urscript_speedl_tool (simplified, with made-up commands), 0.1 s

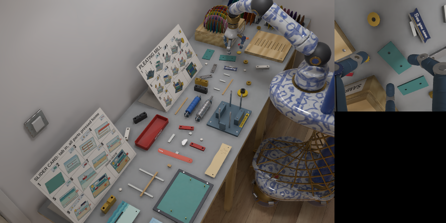R 277 1209 1600, 1 100 0, -100 1 -8, 79, tips 0 -54 147, 38 22 145, -38 22 145. Base. Camera 1290, -7 73 68, 100 9 0

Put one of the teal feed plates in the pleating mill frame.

speedl(in_tool([0.007, -0.003, 0.009, -0.04, 0.03, 0.88]), a=5)
rq_move(131)
set_thumb([0.000, 0.026, 0.000])
set_index([-0.035, -0.020, -0.035])
set_middle([0.026, -0.011, -0.035])
set_base([0.000, 0.000, 0.00])
